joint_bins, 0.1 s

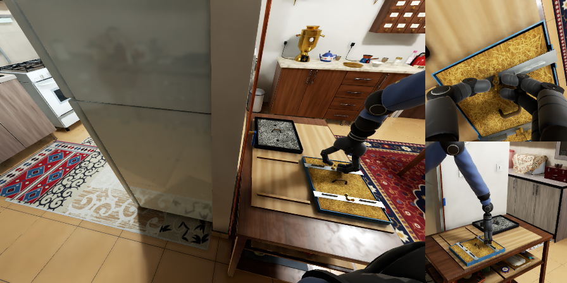R joints -20 129 -25 111 -33 19 -98, 509 -727 57, -1 1 -100, -79 -61 0, 17, tips 0 -21 158, 15 18 160, -15 18 160. Torso joints 589. Base. Camera 137 -27 654, 75 -16 -64, -22 -98 -1

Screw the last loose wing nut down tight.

127 127 128 128 128 127 128 30 128 128 128 128 128 128 128 128 127 128 128 128 128
